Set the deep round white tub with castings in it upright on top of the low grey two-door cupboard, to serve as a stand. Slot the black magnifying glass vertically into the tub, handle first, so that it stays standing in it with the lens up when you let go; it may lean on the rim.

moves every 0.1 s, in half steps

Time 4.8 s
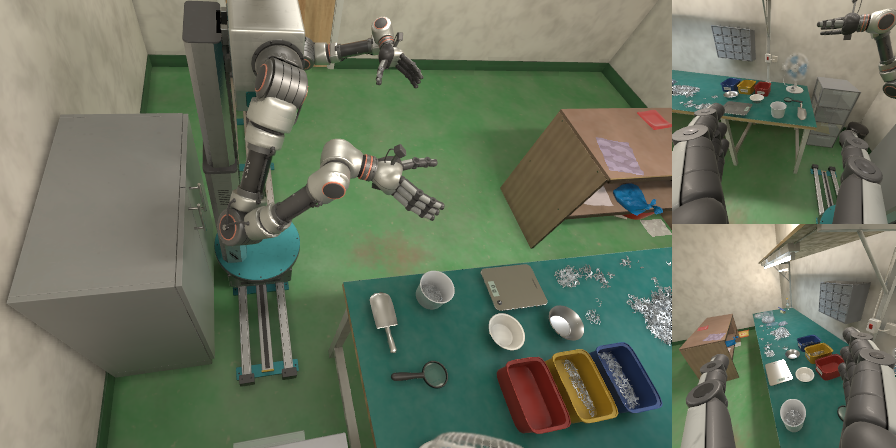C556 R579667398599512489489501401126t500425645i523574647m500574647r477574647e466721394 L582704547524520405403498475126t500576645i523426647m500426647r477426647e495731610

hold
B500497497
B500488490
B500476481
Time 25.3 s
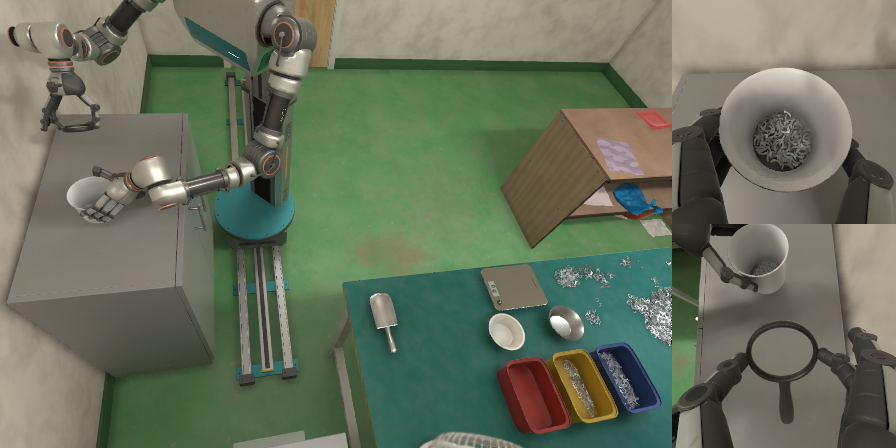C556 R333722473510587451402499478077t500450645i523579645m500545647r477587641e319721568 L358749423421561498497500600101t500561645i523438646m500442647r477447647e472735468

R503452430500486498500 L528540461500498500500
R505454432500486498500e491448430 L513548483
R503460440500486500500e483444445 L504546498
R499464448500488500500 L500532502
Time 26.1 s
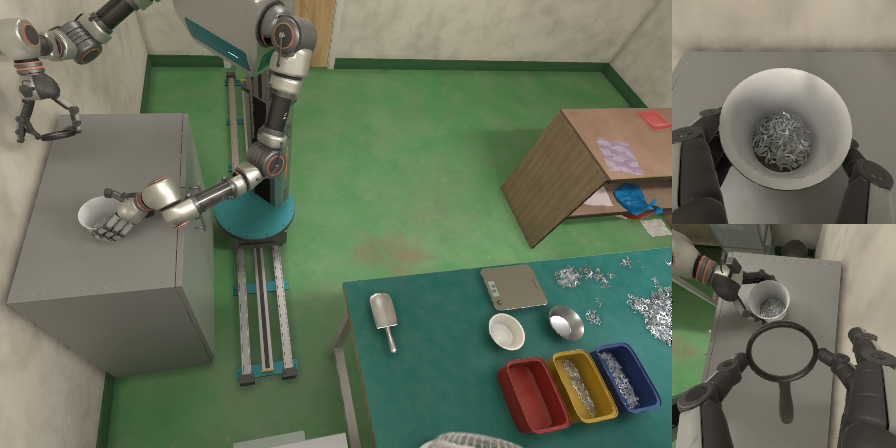C556 R333708451519587454407500463077t500450645i523579645m500545647r477587641e317705546 L362761417421561497496500600101t500561645i523438646m500442647r477447647e474737469

R500500500500500500500
hold
Rt500511499i500499500m500483498 Lt500491501i500504501m500504500r500506500
R506498494500498500500t500509499m500486499 Lt500497500i500501500m500501500r500502500
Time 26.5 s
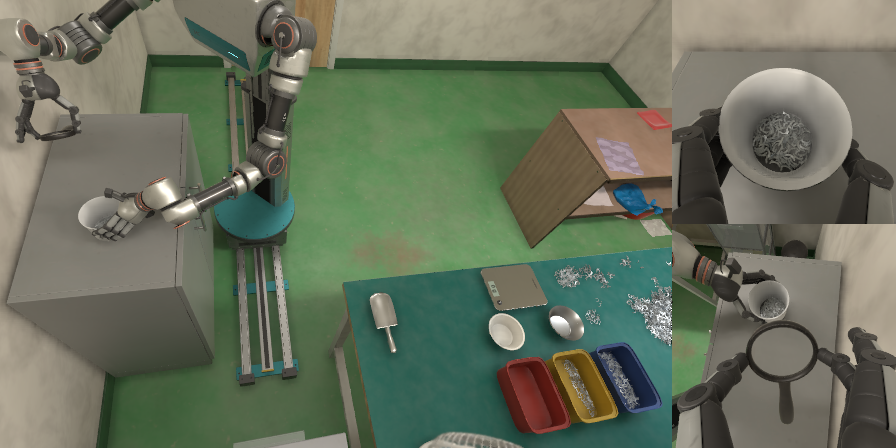C556 R333708451519587454407500463077t500450645i523578645m500545647r477587641e317705546 L362761417421561497496500600101t500561645i523438646m500442647r477447647e474737469

R511498485t500508500m500488500 Lt500501500i500499500m500499500r500499500
R515500479500496500500t500507500i500501500m500490500 Lt500501500i500499500m500499500r500499500
R519500475500496500500t500506500i500503499m500491500r500503498 Lt500502500i500498500m500498500r500498500
R525500471500494500500i500504498r500504497 Lt500502500i500497500m500497500r500497500
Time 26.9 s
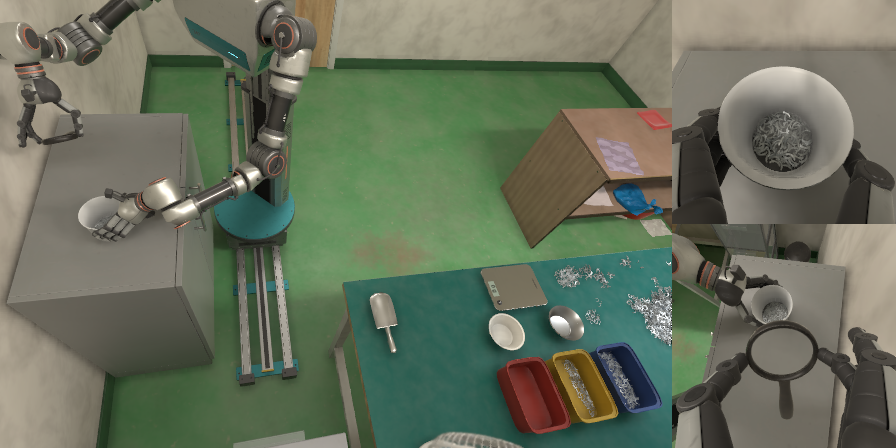C556 R337708447520587454408500460078t500450645i523579645m500546647r477587641e318704543 L362762417421561497496500600105t500563645i523437646m500440647r477445647e474737469

R528500467500492500500t500505500i500505497m500491500r500505497 Lt500505500i500495500m500494500r500493500
R530500462500492500500i500506497m500492500r500505497 Lt500509500i500494501m500489500r500489501
R534500458498492500500i500505497r500505496e528492465 Lt500508501i500494501m500492501r500488501
R534500458494494498500i500504498e531502470 L500500500i500495500m500493500
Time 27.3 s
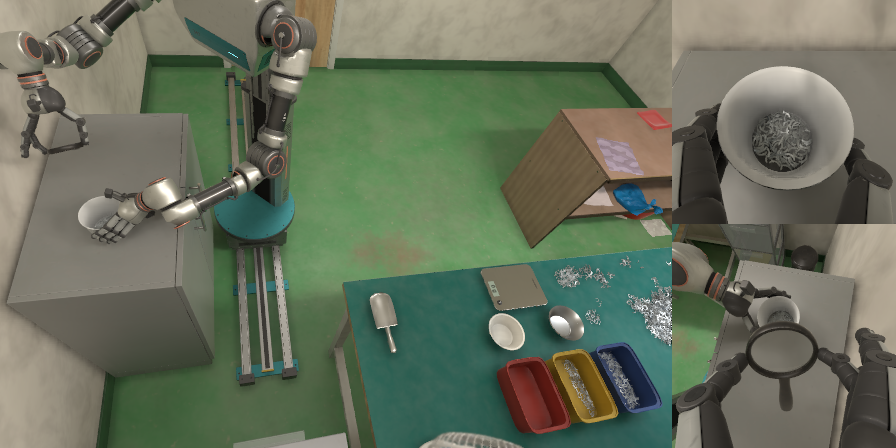C556 R343708439523587455411500455079t500449645i523585642m500546647r477591638e323701535 L362762417421561497496500600124t500571645i523429647m500430647r477433647e474737469

R532500462488494495500i500504498m500493500r500503497 Lt500505500r500493499
R523500473484496491500t500505500
R513500483482500491500i500502499r500506496 L500496502
R510500490482500491500i500501499 L512488501
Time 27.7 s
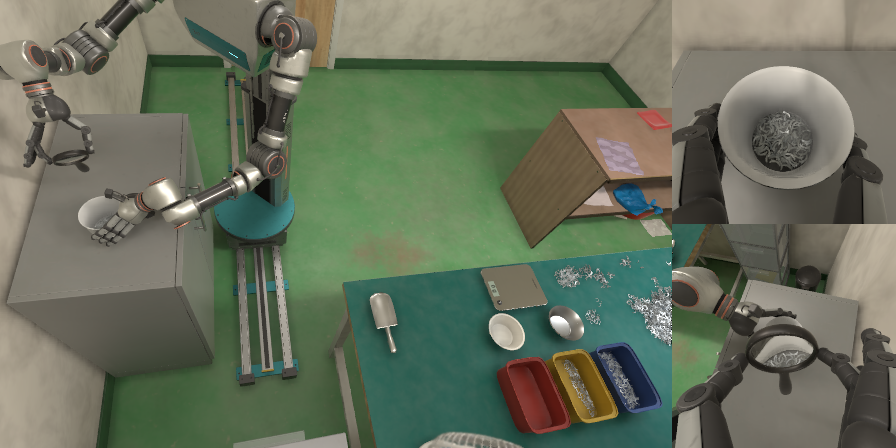C556 R348708432528580447412500452079t500449645i523589639m500546647r477590639e327704534 L362761417421561497496500600126t500576645i523427647m500426647r477427647e474737469

R510500490482500491500 L530478503r500499500
R511500487482500491500 L548466504
R511500487482500491500 L558454503e546504500
R512502489481500489500 L566442503502502502500e550504500
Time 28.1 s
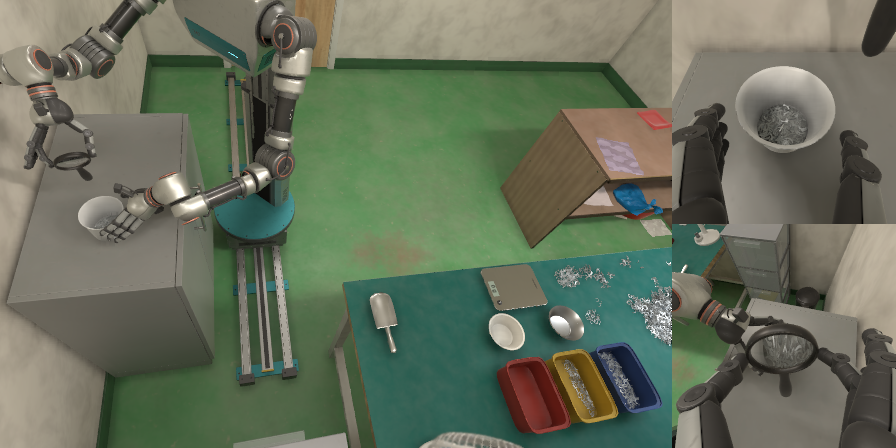C556 R351708429533570437412499452079t500449645i523590639m500546647r477594636e329710537 L371754418421561496496501600126t500576645i523427647m500426647r477426647e482738469

R510502490481500489500 L570436503502502506500
R509502488482500491500 L568430503500504510500
R511502487482498491500 L564424501501504512500
R512502489484498491500 L562422499501504516500e544496500
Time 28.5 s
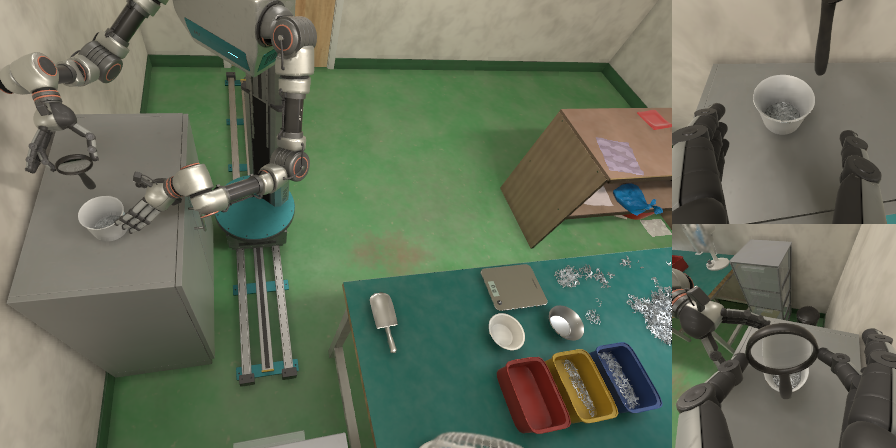C556 R353708426539558428412499452079t500449645i523590639m500546647r477594636e332716540 L386739418417556498497500600126t500576645i523427647m500426647r477426647e495737467

R508502492486500493500 L560422499501506518500e538498504
R506502492488500493500 L554428499499506516500e534496500
R506502494490500494500 L548436500499504514500e530494499
R504502494492502496500 L538450498501502512500
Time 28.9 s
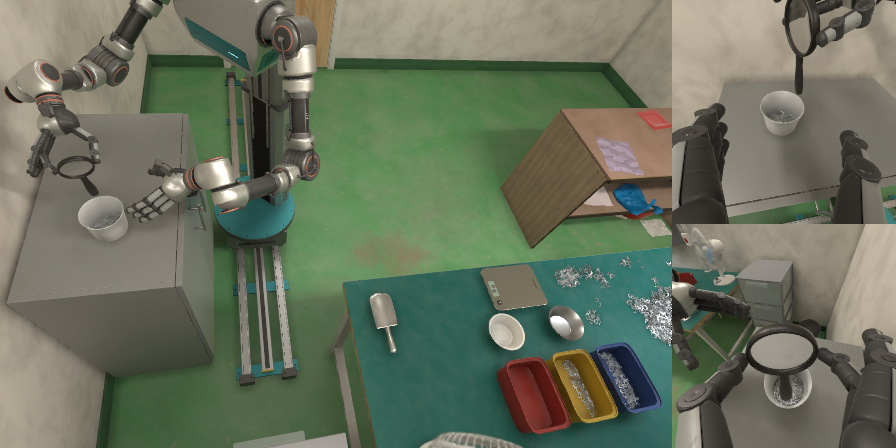C556 R355708424542549423413498451079t500449645i523590639m500546647r477594636e336720541 L398723418411546500501500600126t500576645i523427647m500426647r477426647e502736468

R504500496492500496500 L528464499500502508500
L514480499500502504500
hold
hold
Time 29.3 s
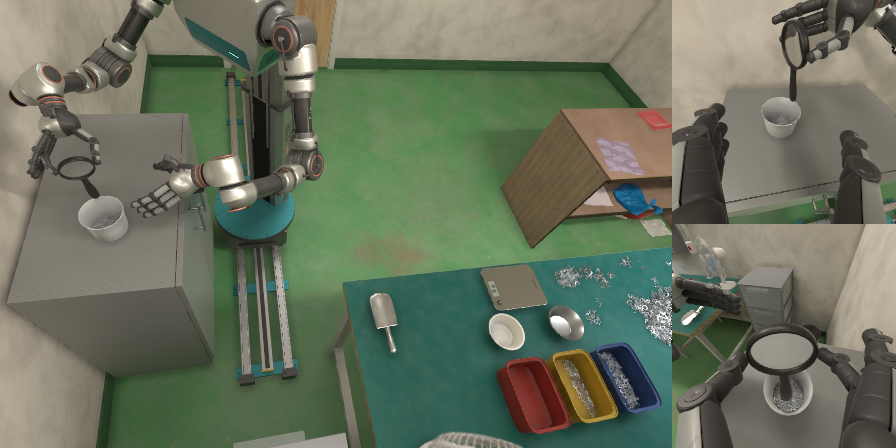C556 R355708423542546422413498452079t500449645i523590639m500546647r477594636e337721542 L402718417410543502502500600126t500576645i523427647m500426647r477426647e505736467

R500500500
R502500500500502500500i500501500m500492499
R502504500496504498500t500506500i500499500m500491499
R500510500490508494500i500498501r500500499
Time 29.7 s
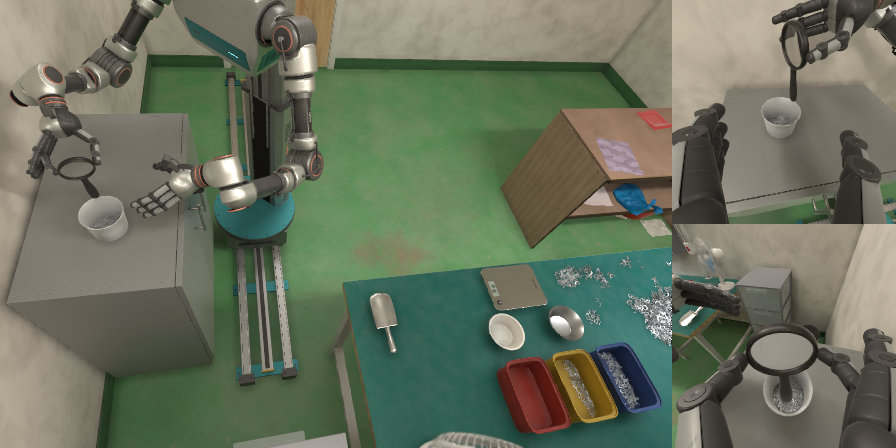C556 R355709423541545421412498453078t500449645i523590639m500546647r477594636e337722543 L402718417410543502502500600126t500576645i523427647m500426647r477426647e505736467

R500520502484512493500i500497501
R498532506482514493500r500500499e540548538
R493558516486510495500e538550548
R487578527490504496500e531546555
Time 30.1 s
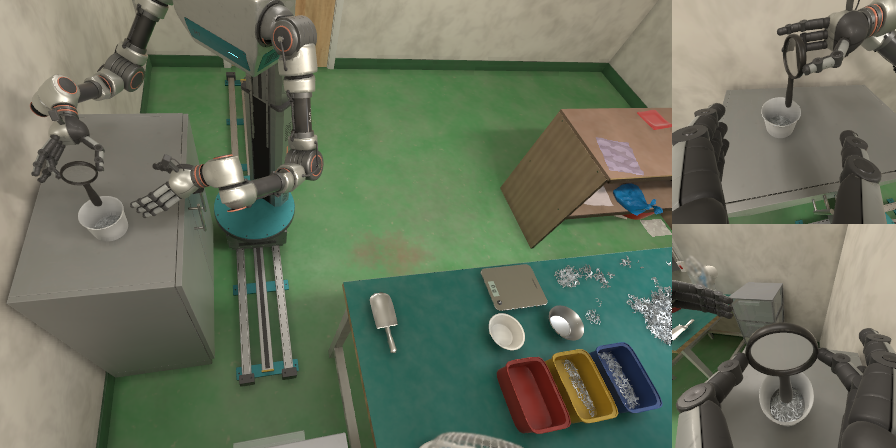C556 R354716425536533413408497461078t500449645i523587640m500546647r477590639e345732550 L402718417410543502502500600126t500576645i523427647m500426647r477426647e505736467

R484574533492502496500
R486562533494500496500
R489550529494500496500
R491540522
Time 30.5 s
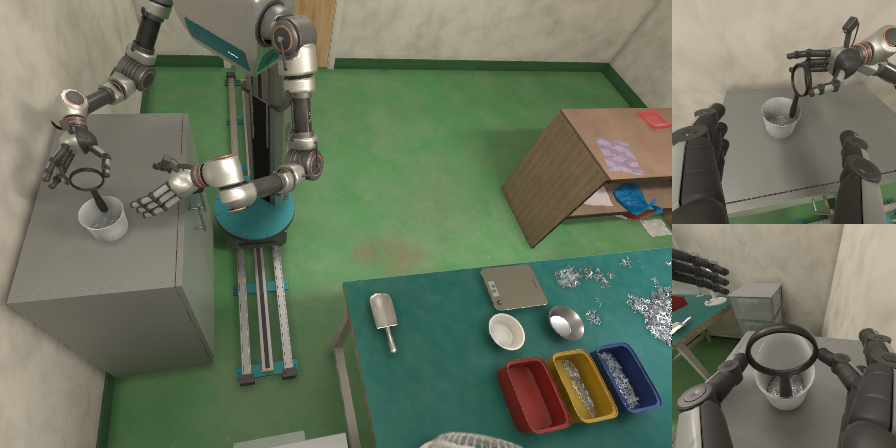C556 R351730432537528411408497461078t500449645i523587640m500546647r477589640e349738561 L401718417410543502502500600126t500576645i523427647m500426647r477426647e505736467

R495532512
R498526504
R500520500
R500516498
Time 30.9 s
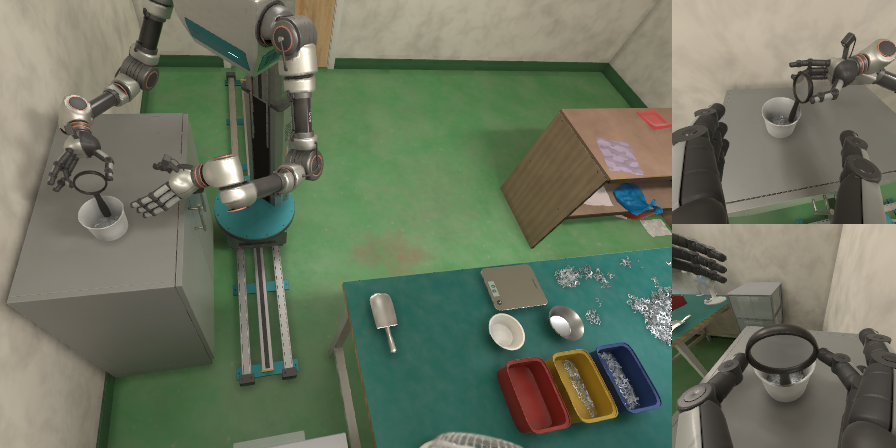C556 R351736433536527411408497461078t500449645i523587640m500546647r477589640e350740563 L402718417410543502502500600126t500576645i523427647m500426647r477426647e505736467

hold
hold
hold
hold
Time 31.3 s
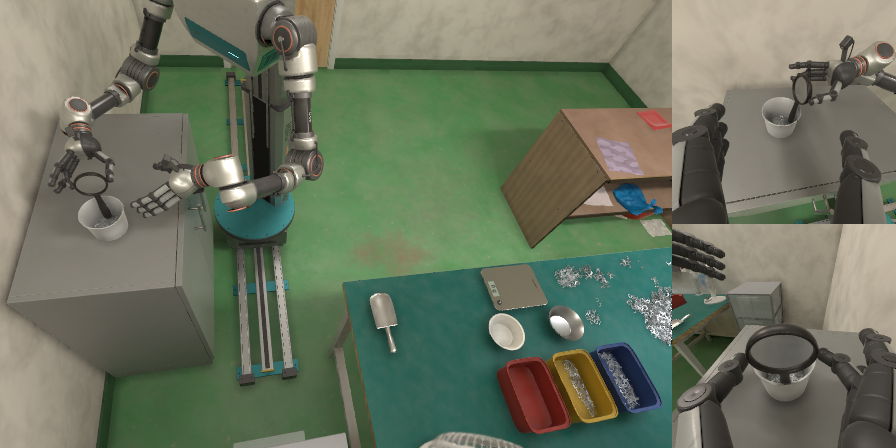C556 R351737433536527411408497461078t500449645i523587640m500546647r477589640e351740563 L402718417410543502502500600126t500576645i523427647m500426647r477426647e505736467

hold
hold
hold
hold
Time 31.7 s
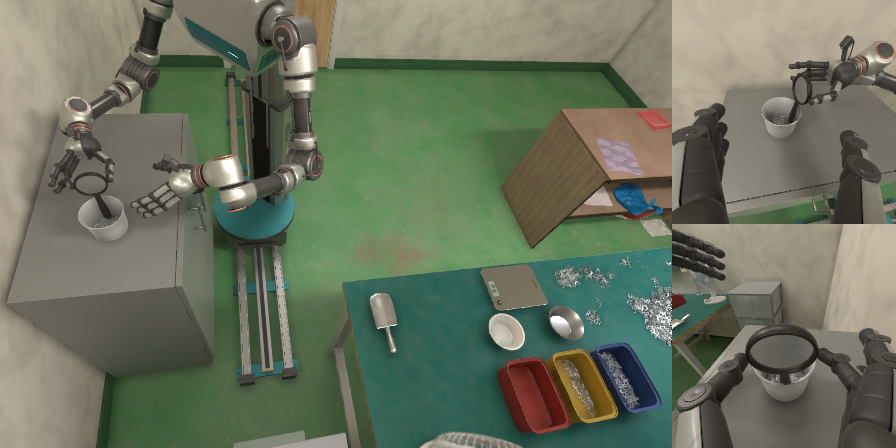C556 R351737433536527411408497461078t500449645i523587640m500546647r477589640e351740563 L402718417410543502502500600126t500576645i523427647m500426647r477426647e505736467

hold
hold
hold
hold
